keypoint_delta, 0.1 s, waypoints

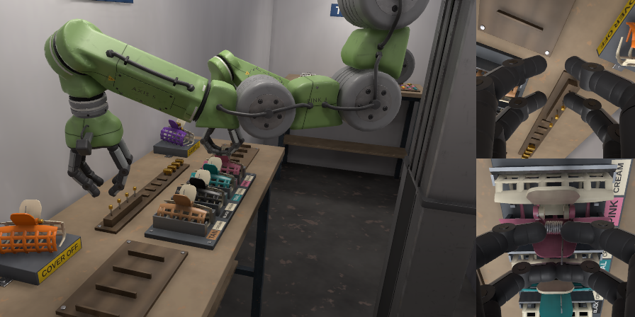R -32 390 1069, 0 100 0, 97 0 -26, 10, tips 18 -14 131, 18 12 131, -18 6 128, -18 -6 128. L -237 311 666, 4 98 17, -99 6 -10, 15, tips 19 15 146, 18 -16 147, -18 -16 147, -18 16 147. Base. Camera 1333, 2 35 94, 100 -4 0

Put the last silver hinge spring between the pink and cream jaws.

R501514504509500497489500502t500507496i500490495m500497498r500504498 L500500500505500499496500499t500501500i500500500m500499500r500499500 B500500500
